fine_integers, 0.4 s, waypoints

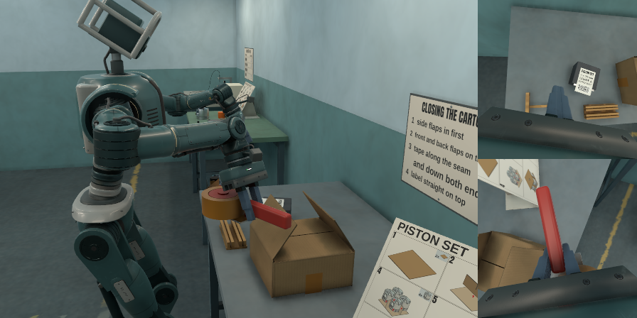R 386 -421 263, 24 -34 -91, -81 -59 1, 22. L 472 247 284, 48 -9 -87, -18 -98 0, 0. Base. Camera 235 -1325 667, 12 95 -28, 99 -13 -1
38586,-42110,26291,25771,-13093,5525,2189,47190,24739,28378,29820,-2627,7829,0,0,0,0

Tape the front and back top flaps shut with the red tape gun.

38525,-42029,26438,25797,-13099,5420,4,47156,24791,28381,29815,-2627,7836,0,107,-425,0
